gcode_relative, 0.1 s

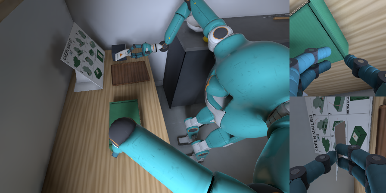R 526 -446 955, 99 1 -10, -10 2 -99, 0, tips 0 -8 145, 12 4 147, -12 5 146. L 602 161 963, 15 -22 -96, 54 84 -11, 19, tips 0 19 145, 12 -18 146, -12 -17 146. Base. Camera 532 352 1508, -8 -60 -80, -99 14 0

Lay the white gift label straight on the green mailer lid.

T1 G91 G1 X2.8 Y31.7 Z1.0
T2 G91 G1 X0.0 Y0.0 Z0.0 A0.0 B0.0 C0.0 S19.4
